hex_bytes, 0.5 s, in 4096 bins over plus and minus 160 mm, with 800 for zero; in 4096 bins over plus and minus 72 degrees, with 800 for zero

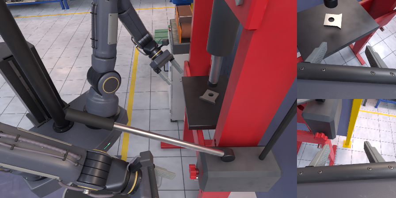R 27 537 200, 78 62 1, 14 -16 -98, 80. L 81 590 742, 61 64 -46, -60 0 -80, 90. Camera 691, -5 70 71, 100 7 0

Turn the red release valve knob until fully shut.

6C1506A8D73BA346CA45D8027FA7F78008008002F9
